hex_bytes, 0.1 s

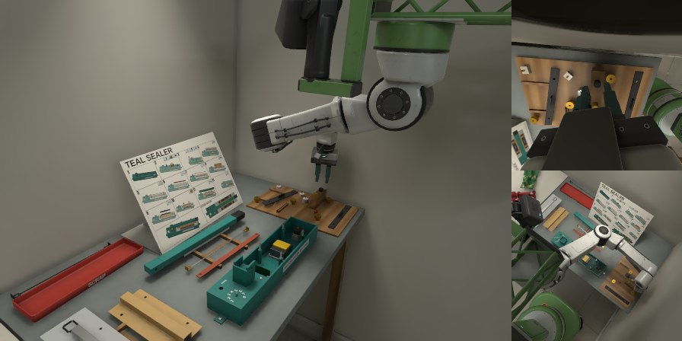R 278 510 1205, 4 99 12, 95 0 -30, 27. Base. Camera 617, 1 37 93, 100 -3 0

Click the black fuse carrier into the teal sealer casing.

7F87FF85F800800800B6B800800800
